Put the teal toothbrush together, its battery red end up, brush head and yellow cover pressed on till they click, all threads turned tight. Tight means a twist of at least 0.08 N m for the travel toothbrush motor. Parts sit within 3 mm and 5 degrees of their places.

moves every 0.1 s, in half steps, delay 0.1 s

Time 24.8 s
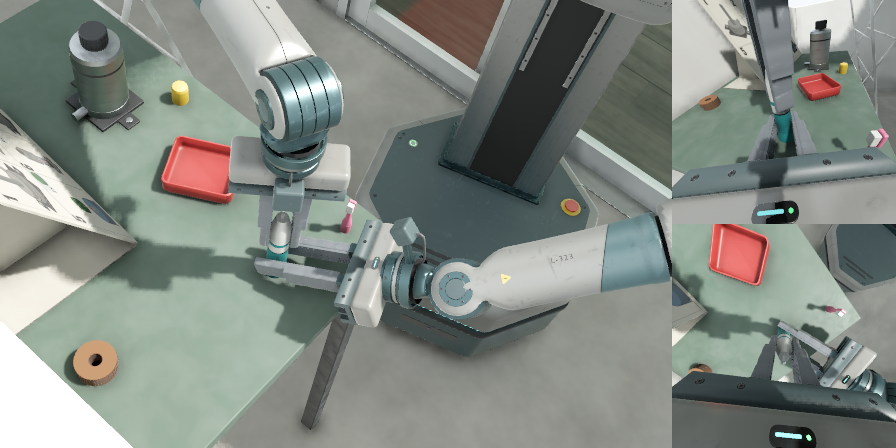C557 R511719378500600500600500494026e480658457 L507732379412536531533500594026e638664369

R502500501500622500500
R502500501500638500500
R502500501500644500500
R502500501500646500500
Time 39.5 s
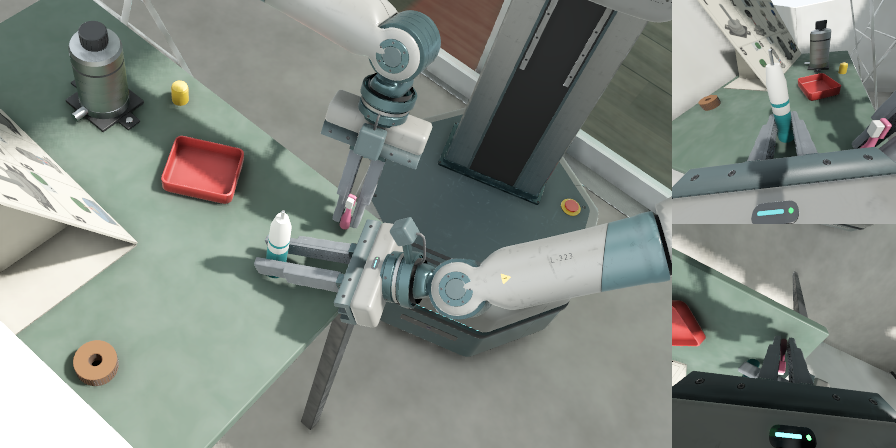C557 R534730395488594468594500466014e475662469 L507732379412536531533500594026e638664369

R434364452500508500500
R423364447500510500500e493422503
R416368442500510500500e494424501
R422390444500508500500
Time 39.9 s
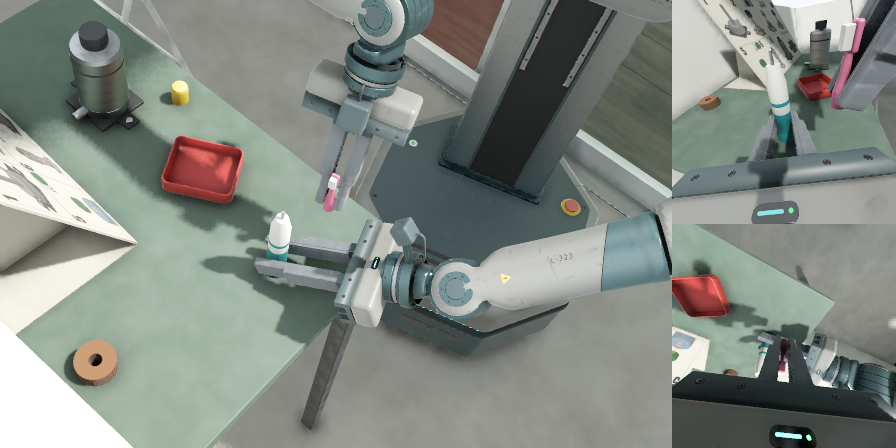C557 R523709387487594469593500462014e474650470 L507732379412536531533500594026e638664369

R432422451500506500500
R450458463
R470490480
R488506492
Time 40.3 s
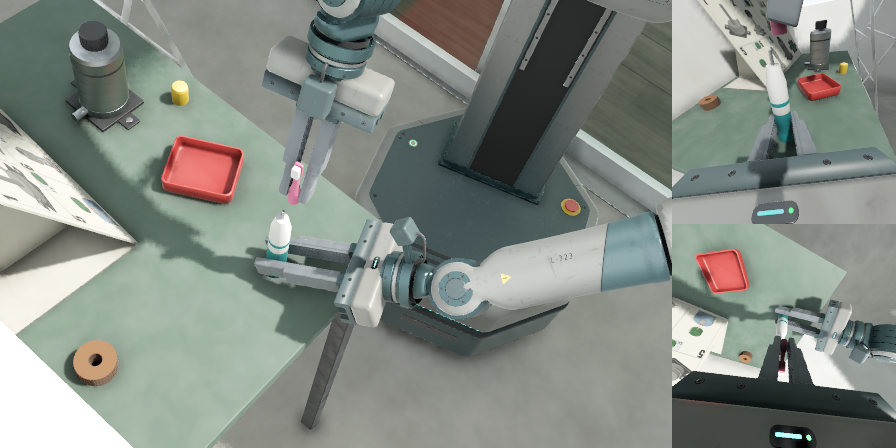C557 R513696379487594469591500459014e474645469 L507732379412536531533500594026e638664369

hold
hold
hold
hold
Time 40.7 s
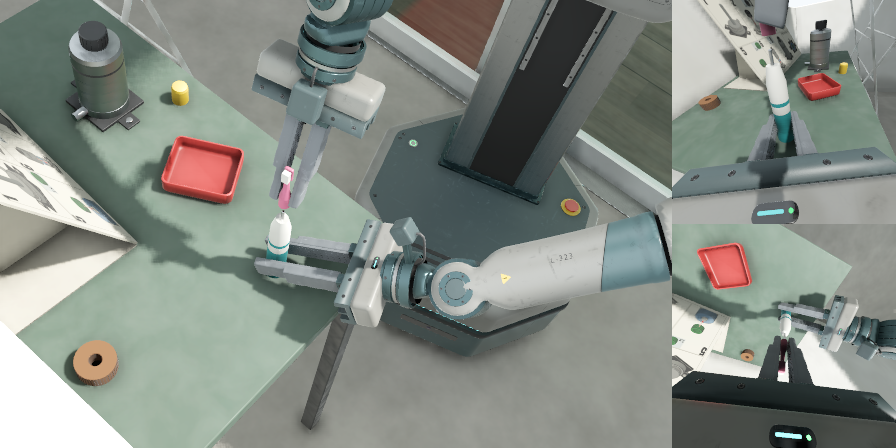C557 R512697379486594469591500459014e474645469 L507732379412536531533500594026e638664369

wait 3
R503508499
R502514497
R502520497
R501524498
R502528501
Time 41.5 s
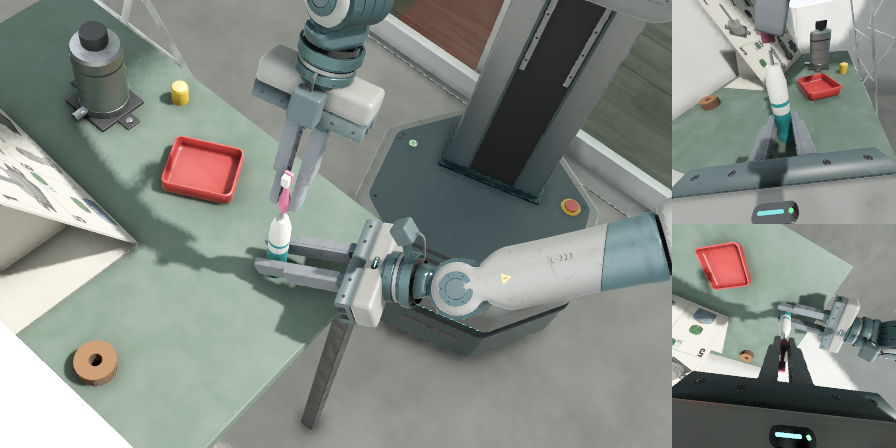C557 R512700378486594469591500459014e474647469 L507732379412536531533500594026e638664369

R503532502
R503534502
R502538501
R502530501500500500500
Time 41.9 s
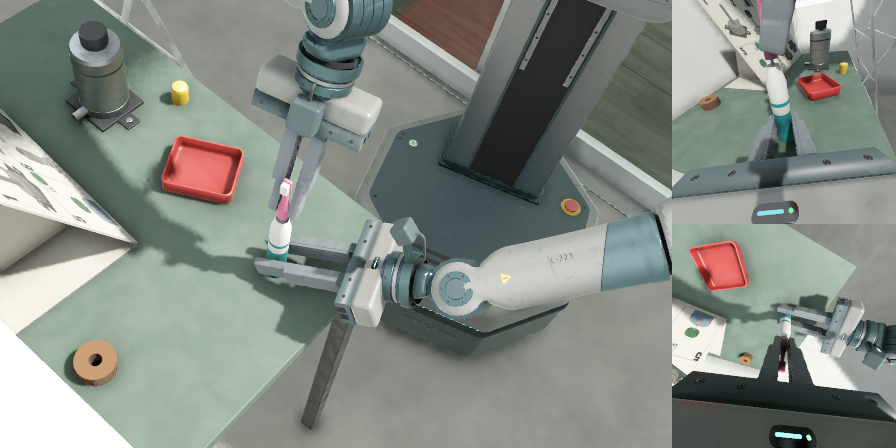C557 R512703378486594468591500459014e474649469 L507732379412536531533500594026e638664369

hold
R502512501
R502506501
R502500501
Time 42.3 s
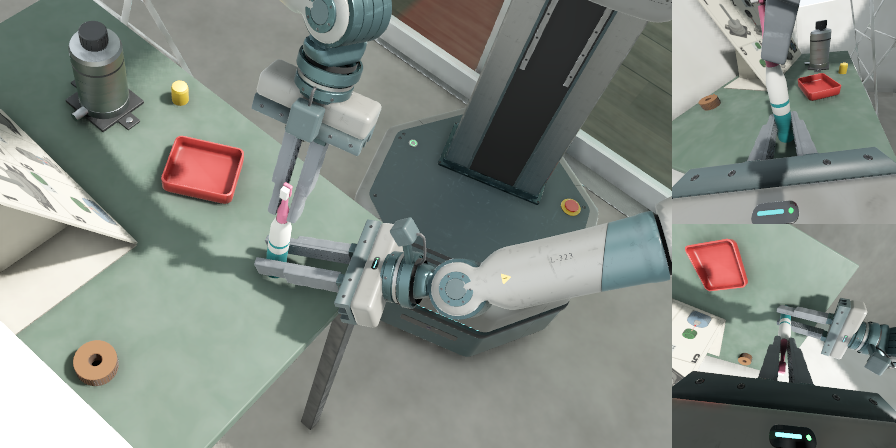C557 R512705378485594468591500459014e474649470 L507732379412536531533500594026e638664369

R502496501
R503494502
R503492502
hold
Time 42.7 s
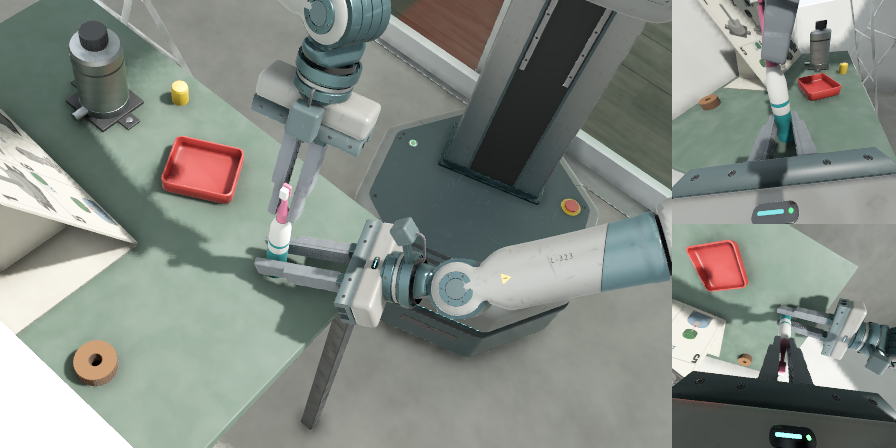C557 R512704378486594469591500459014e474649469 L506731379412536531533500594026e638664369

hold
hold
hold
R502496501500500500538
hold
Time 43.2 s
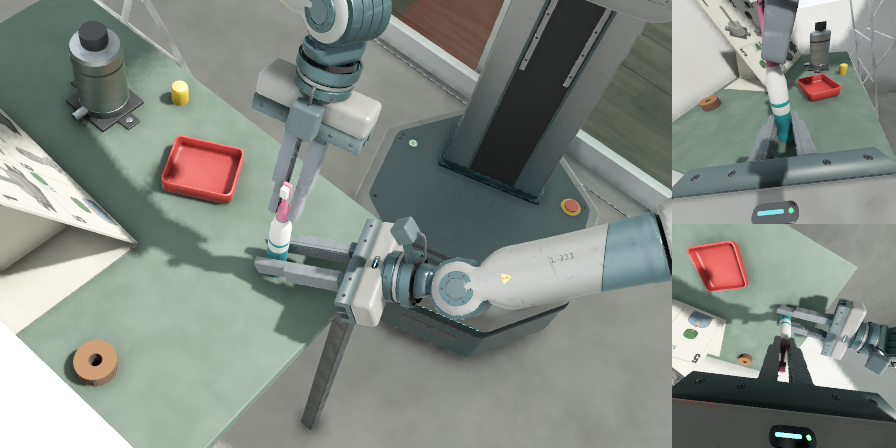C557 R512704378486594469591500459014e474649469 L506731379412535531533500594026e638664369

hold
hold
R505496511
R512486528
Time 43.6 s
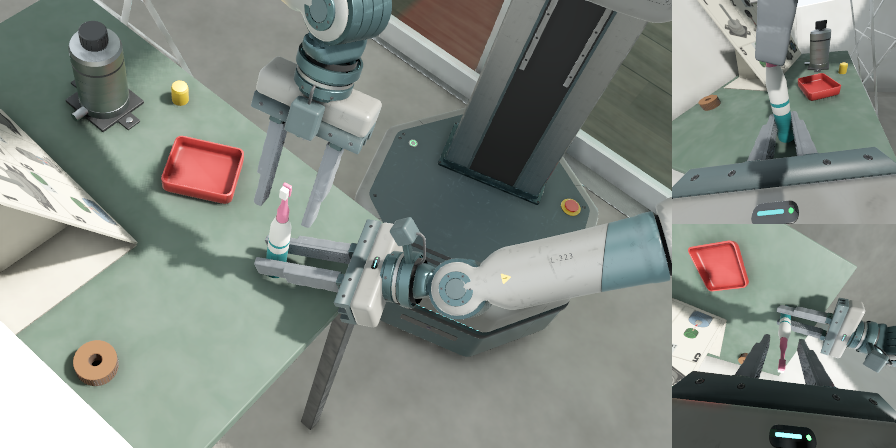C557 R512703378486594469591500459052e474648469 L507732379412536531533500594026e638664369

R512478560500504500500
R502478596500508500500
R478492623500514500500
R454512638500520500500
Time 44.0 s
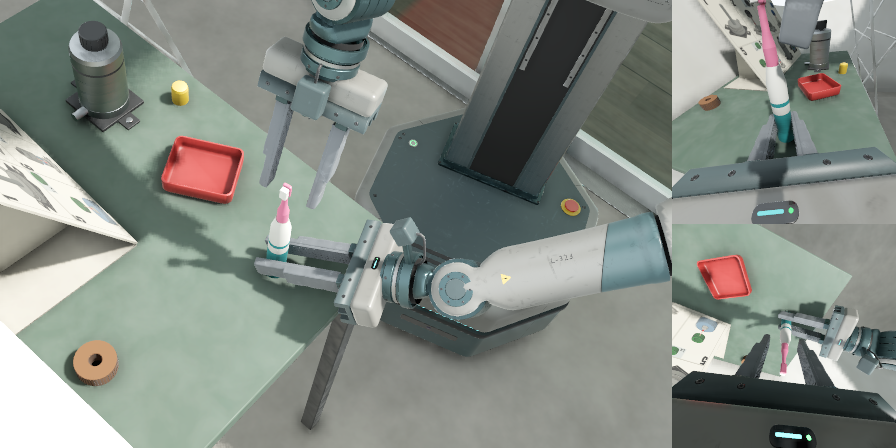C557 R513700388485594469590500457052e471647478 L507732379412536531533500594026e638664369

R432530640500524500500
R420542637501528498500e478508652
R414548632503530499500e486504651
R412552631503532499500
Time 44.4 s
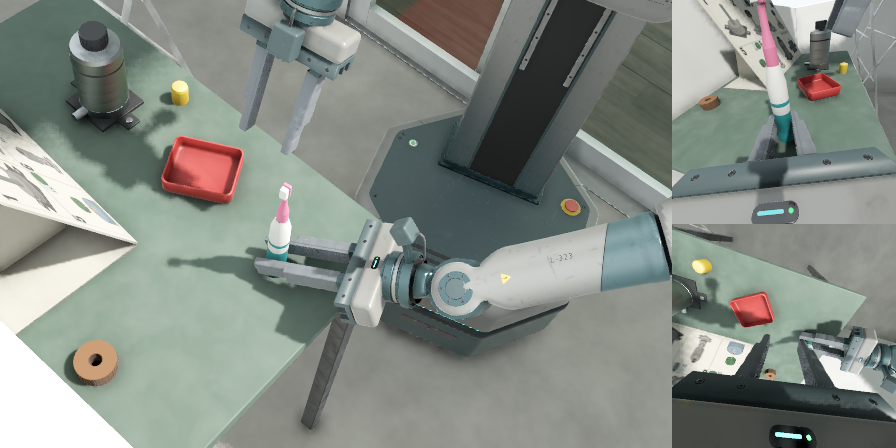C557 R502705410481594471584499445052e466648502 L506732379412536531533500594026e638664369

R410554630502532501500
R410554630500532500500
R413556627500530500500
R416556622500528500500
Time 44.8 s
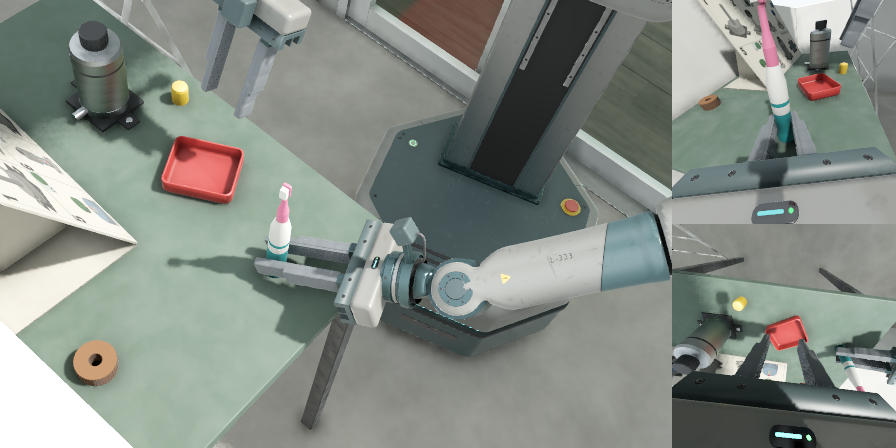C557 R487713430477594475573499431052e467649527 L506732379412536531533500594026e638664369

R427554603502524501500
R443550580502518501500
R462542552
R480534530500506500500
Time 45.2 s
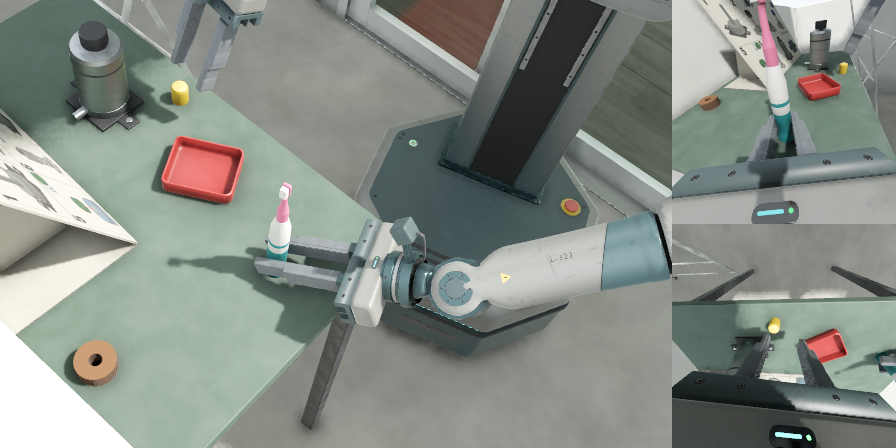C557 R474723446474594478563500422052e471647542 L507732379412536531533500594026e638664369

R491522513
hold
hold
R502502501
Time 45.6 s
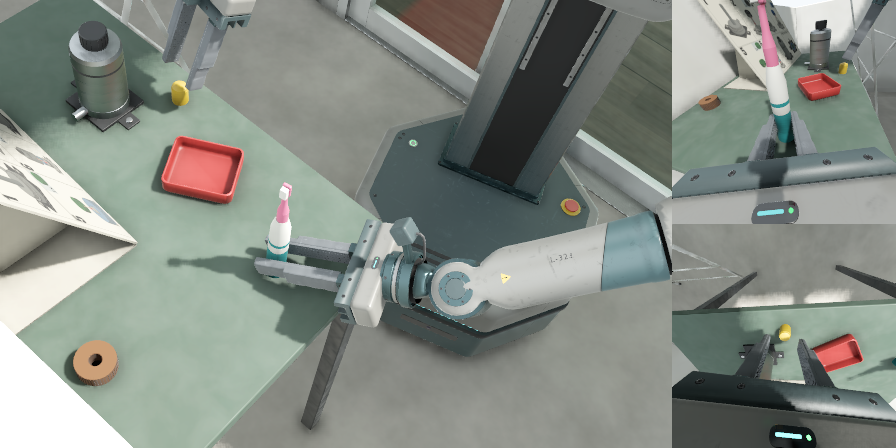C557 R473725448474594479562500422052e472647544 L507732379412536531533500594026e638664369

hold
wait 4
R499520497
R496540495
R495556494
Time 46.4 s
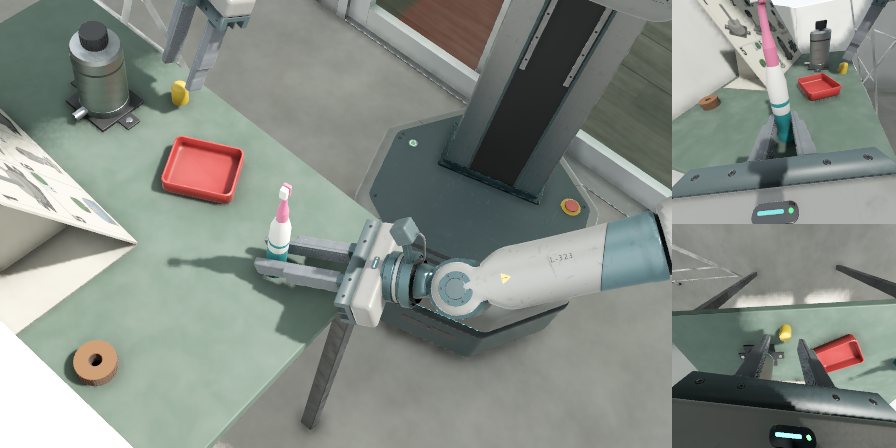C557 R473727448474594479562500422052e471648543 L507732379412536531533500594026e638664369

R495558494
R496542495
hold
hold
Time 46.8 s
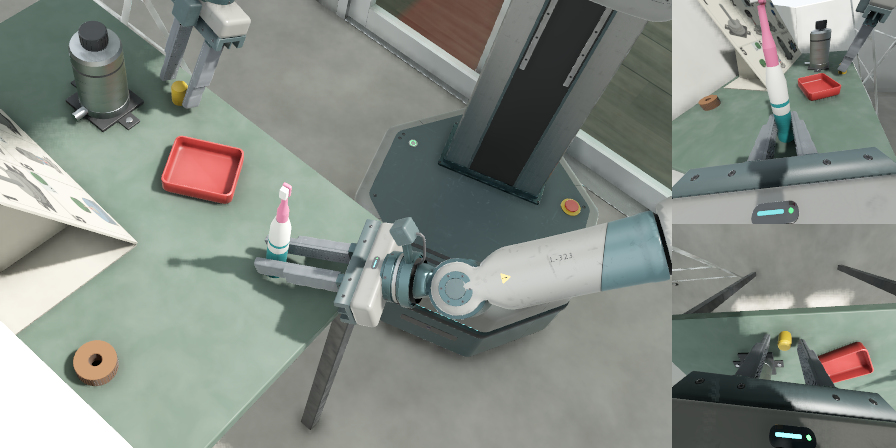C557 R472735447474594479562500422052e471649541 L506732379412536531533500594026e638664369

hold
hold
R502500501500500500460
R502500501500500500460
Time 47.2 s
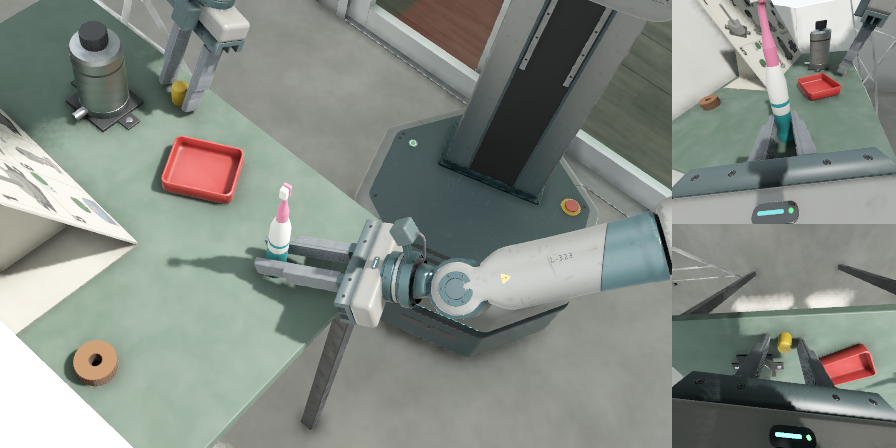C557 R472736447474594479562500422050e471649541 L506732379412536531533500594026e638664369

R502500501500500500460
R503500502500500500476
R504496501
R504478498
R506454492
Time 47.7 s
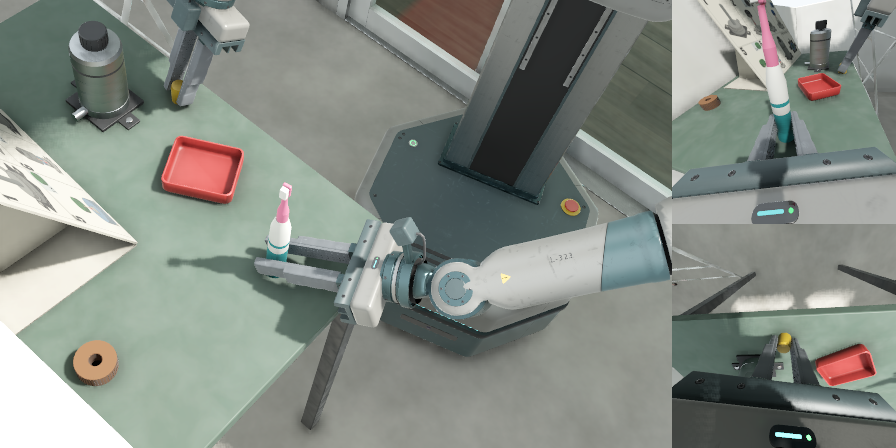C557 R472735447474594479562500422024e471649541 L506732379412536531533500594026e638664369

R518426471499496502500
R533404445501492503500
R549396418502486501500
R560398398502482501500e474500393
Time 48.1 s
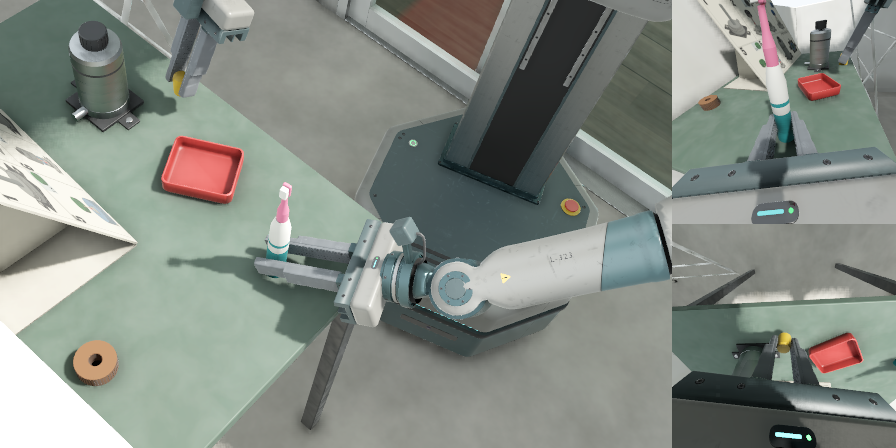C557 R474724441474594478564500423024e469649535 L506732379412536531533500594026e638664369

R565406387500480500500e477492375
R569410382500480500500e482488364
R571412379500478500500
R572412377500478500500
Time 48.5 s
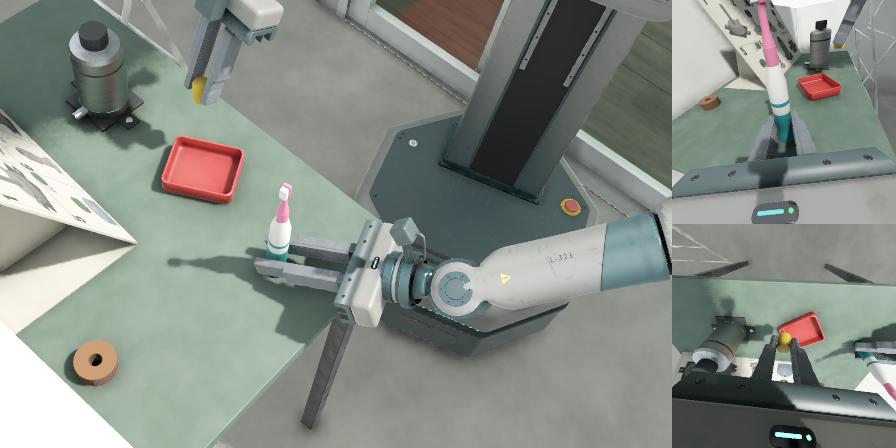C557 R485709423476594476572500430024e466648515 L506732379412536531533500594026e638664369

R572412377500476500500
R572412377499478502500
R572414377499478502500
R574416378499478502500
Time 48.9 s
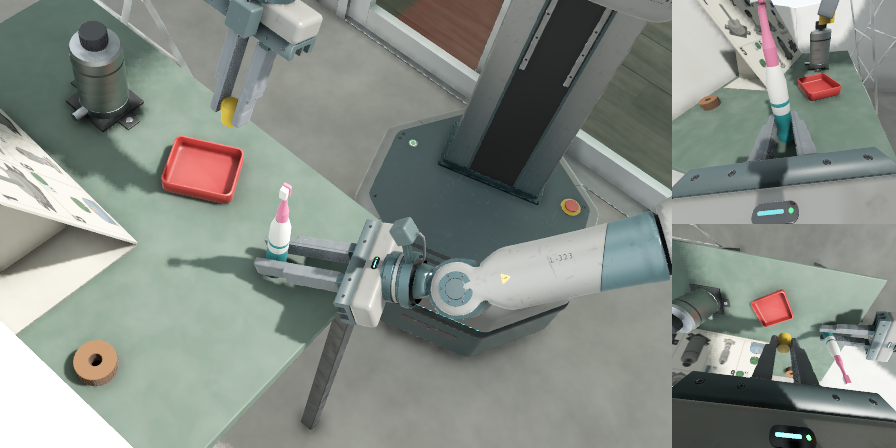C557 R496695404480594473580500440024e467644491 L506732379412536531533500594026e638664369

R572422382500480500500e535460368
R568432387497484501500e540460379
R557456406497488501500
R544482429497492501500
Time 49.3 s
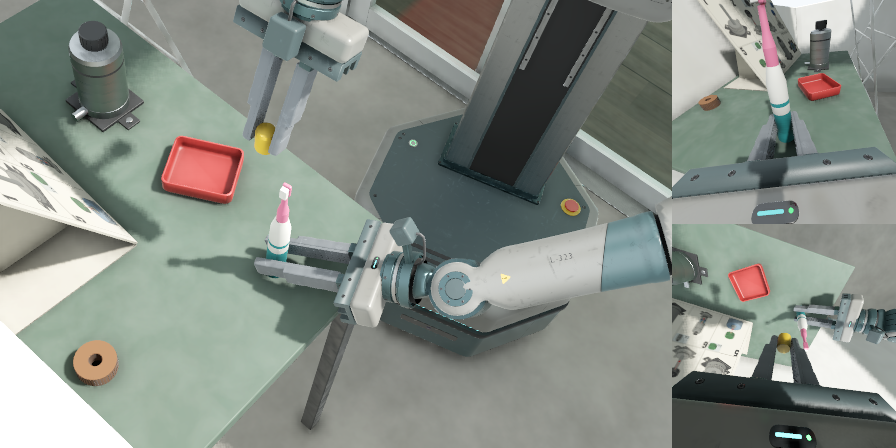C557 R507683385483594471586500449024e473638471 L506732379412536531533500594026e638664369

R528502456
R515514479
R507514493500498500500
hold
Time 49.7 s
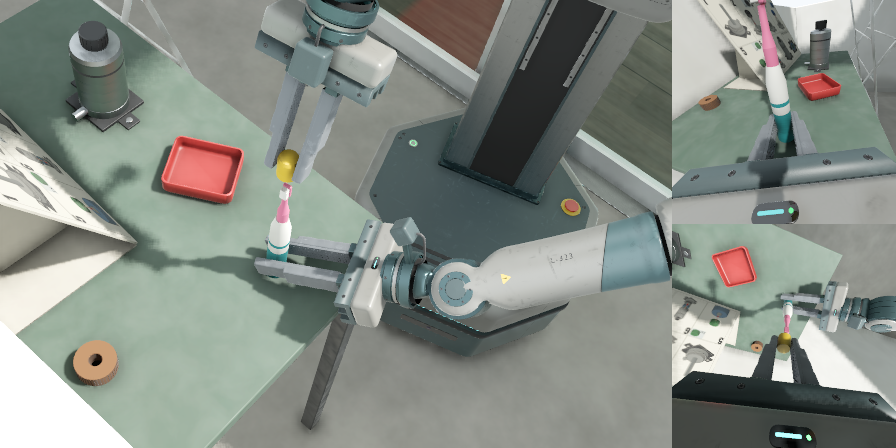C557 R511682377483594470587500451024e476638466 L507732379412536531533500594026e638664369

hold
hold
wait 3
R503506502
R504514501
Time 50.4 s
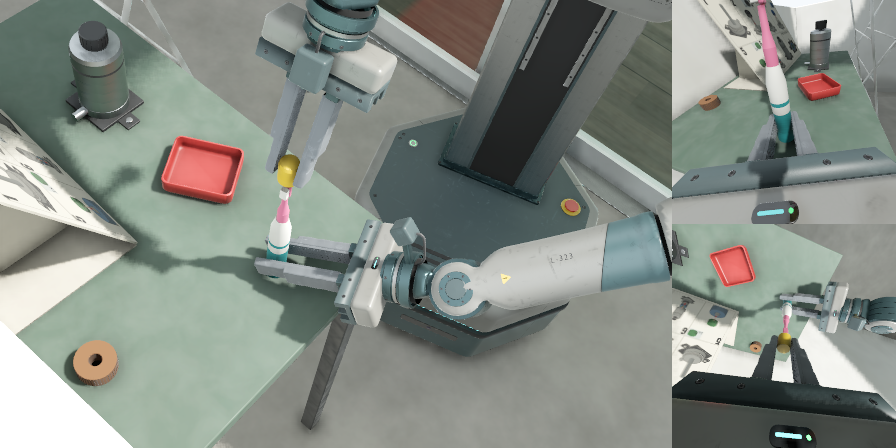C557 R511683377483594470587500451024e476638466 L507732379412536531533500594026e638664369

R504520501
R504524501
R504528501
R502530501
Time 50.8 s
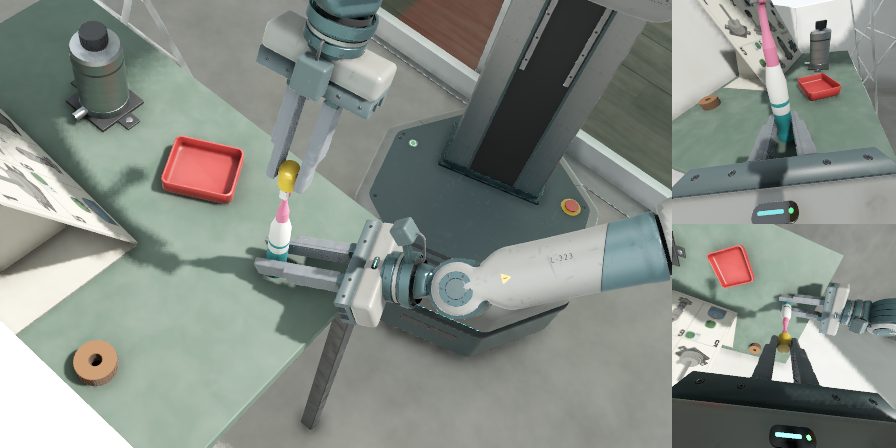C557 R511687377483594470587500451024e475640466 L507732379412536531533500594026e638664369

R502532501
R502542504
R502550504
R500540500
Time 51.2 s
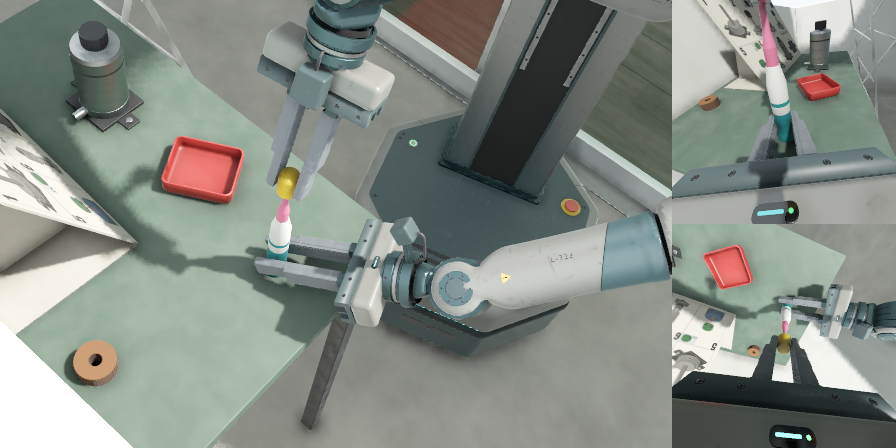C557 R511692377483594471587500451024e475643466 L506732379412536531533500594026e638664369

R503522502
R503516502
R502508501
R502502501
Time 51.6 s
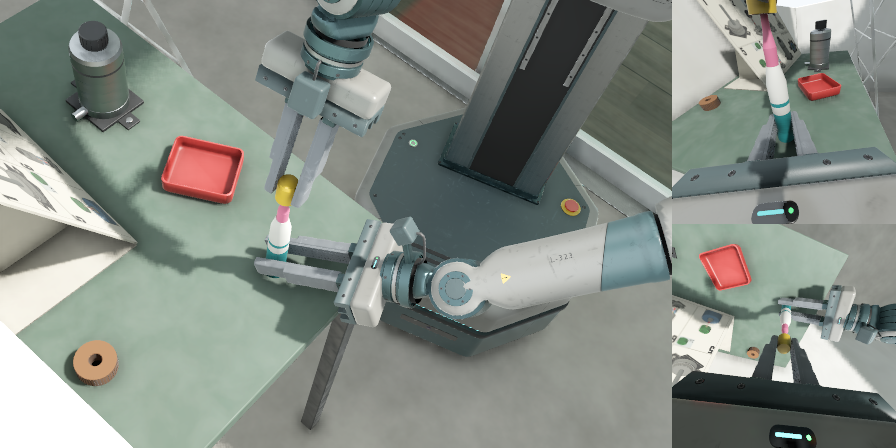C557 R511693377483594470587500451024e475644466 L506732379412536531533500594026e638664369

R502496501
R503494499
R503492499
R503490499
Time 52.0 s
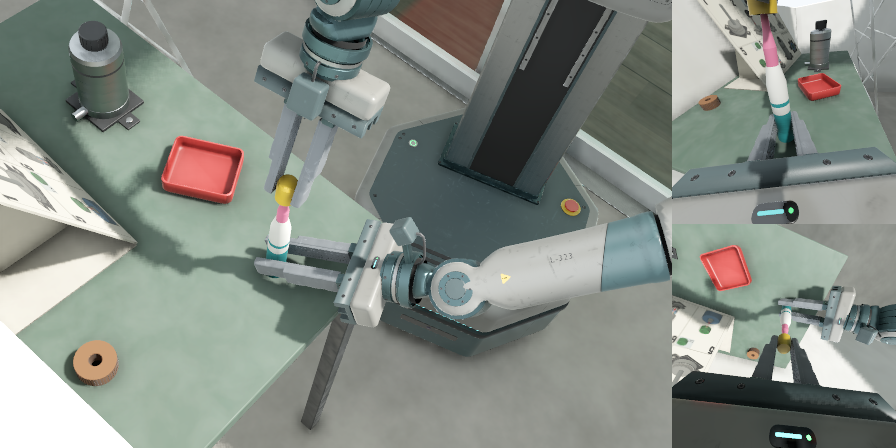C557 R511693377484594471587500451024e475643466 L506732379412536531533500594026e638664369

hold
R502492501
hold
hold
R502494501497500501532
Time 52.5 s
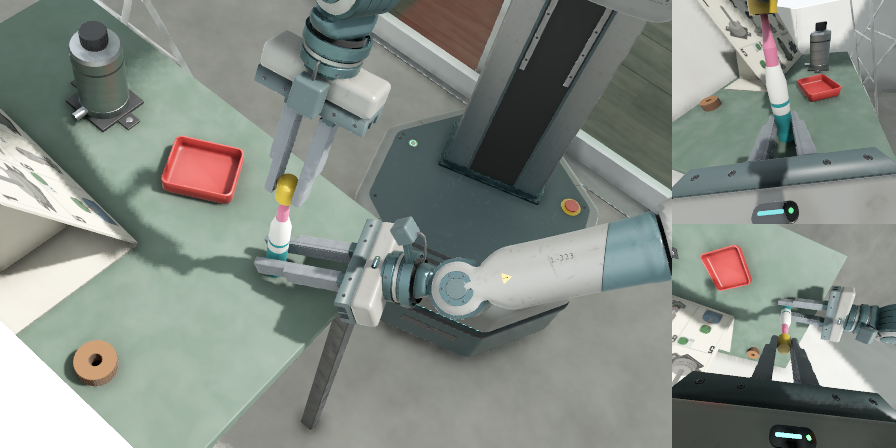C557 R511692377484594471587500451024e475643466 L506731379412536531533500594026e638663369

hold
hold
hold
R503502502
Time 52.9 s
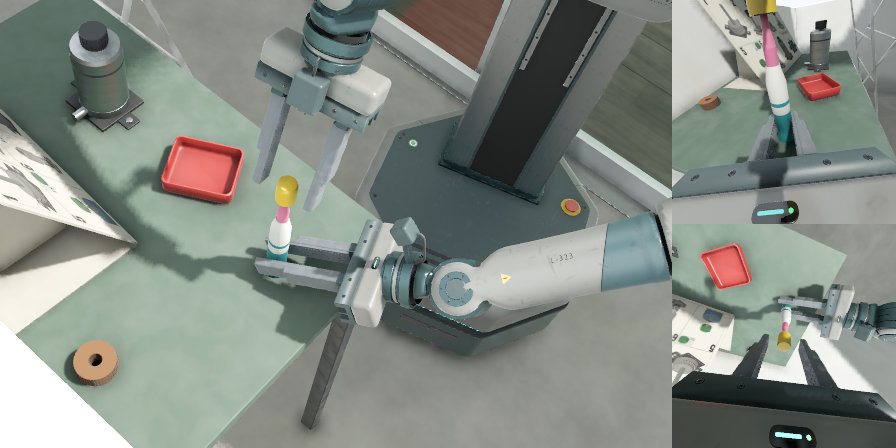C557 R511692377484594470587500451056e475643466 L507732379412536531533500594026e638664369

hold
hold
L502502501
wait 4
L502502501500500500540
L502502501500500500540
L502502501500500500540
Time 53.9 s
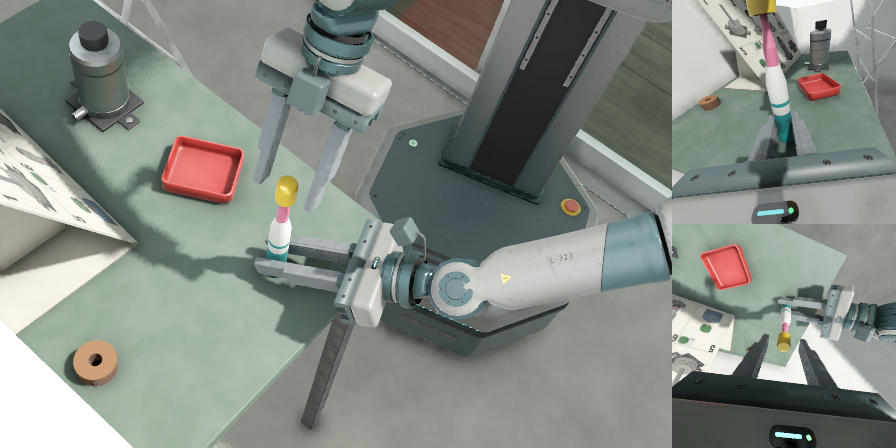C557 R511692377484594470587500451056e475643466 L507732379412536531533500594043e638664369

L502500501500500500512
hold
hold
R506494509 L511496498
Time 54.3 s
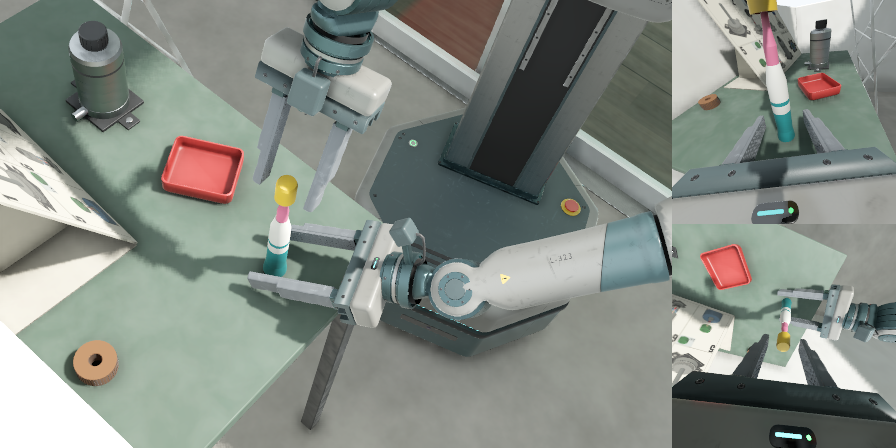C557 R511692377484594470587500451056e475643466 L506732379412536531533500594070e638664369

R512482521 L530486492
R524466539 L556476483
R534450557 L580464475
R540440569 L596458469
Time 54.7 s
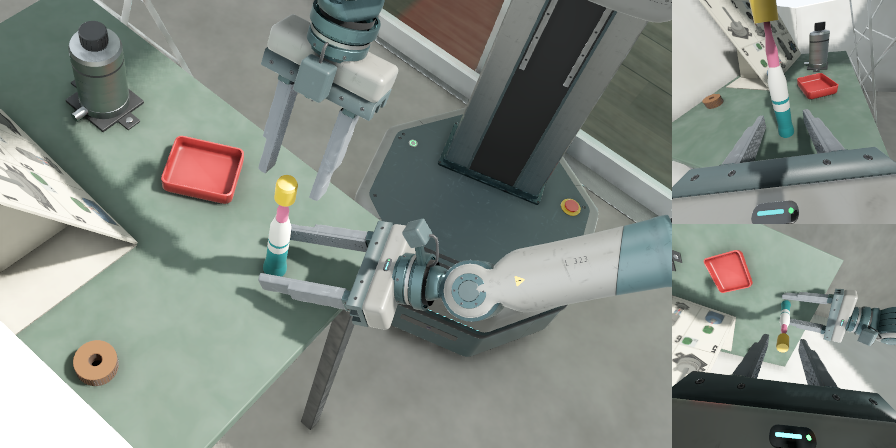C557 R514687382483594470587500451056e474641468 L513729377412536531533500594070e645661366

R542434573 L604454465e597450462
R540440569 L598458468e589454469
R532450559 L581464473e574458478
R525464544 L561474481e553466486
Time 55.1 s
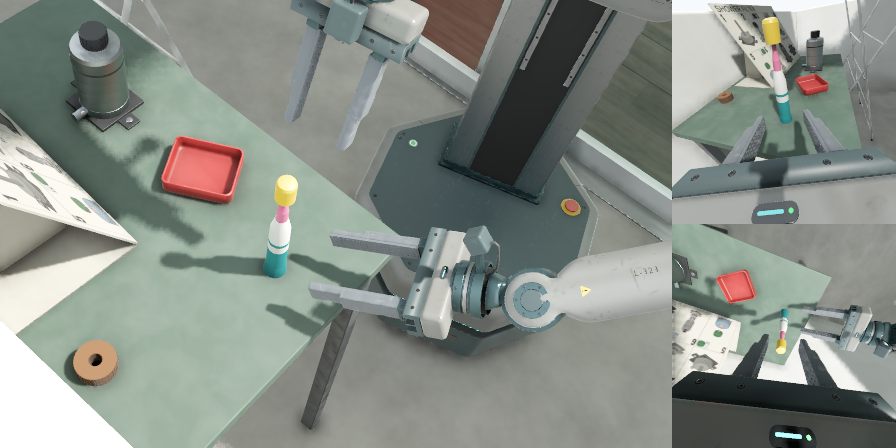C557 R520677393483594469587500451056e473636472 L529722372412536530533500595070e660654360

R516476530 L542480488
R511486520 L527488492
hold
hold
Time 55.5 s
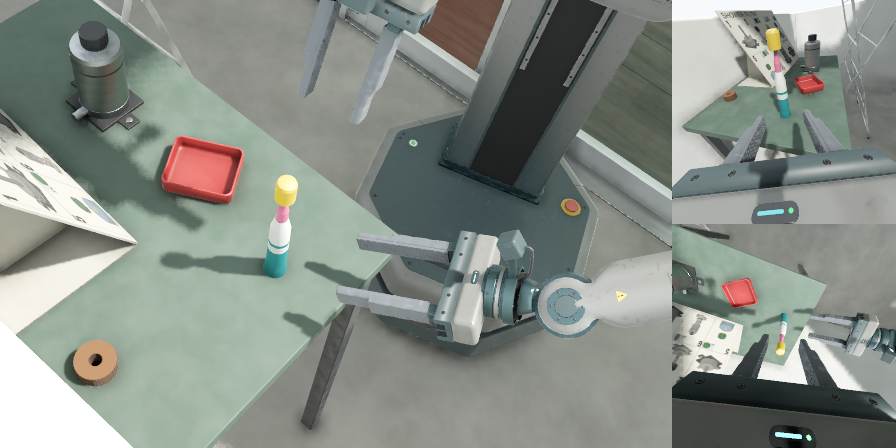C557 R522674396483594470587500451056e473634472 L534719370412536531533500594070e665651359

hold
hold
hold
hold
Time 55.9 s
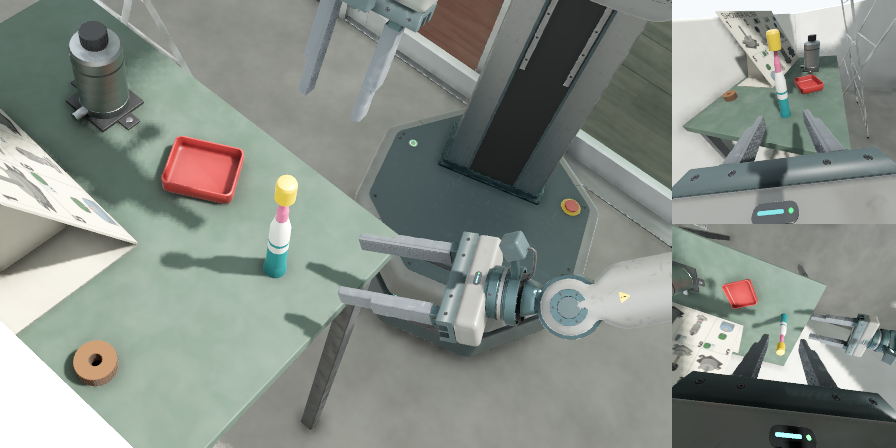C557 R522674396484594470587500451056e473633472 L534719370412536531533500594070e665651359

hold
hold
hold
hold
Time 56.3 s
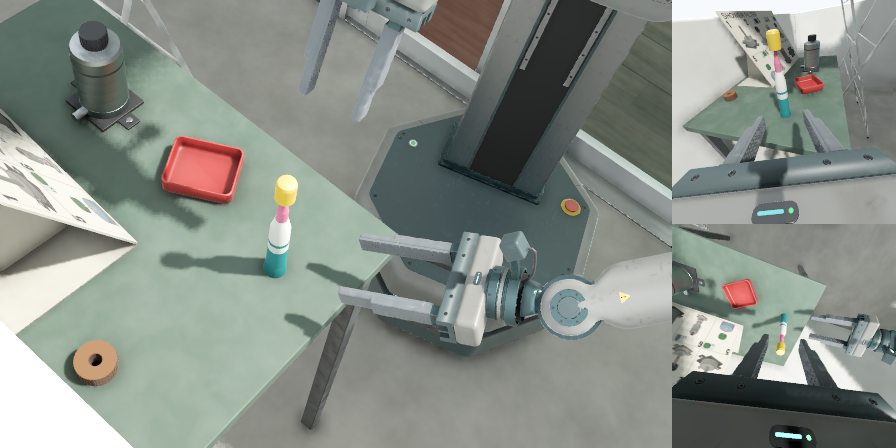C557 R522674396484594470587500451056e473633472 L534719370412536531533500594070e665651359

done
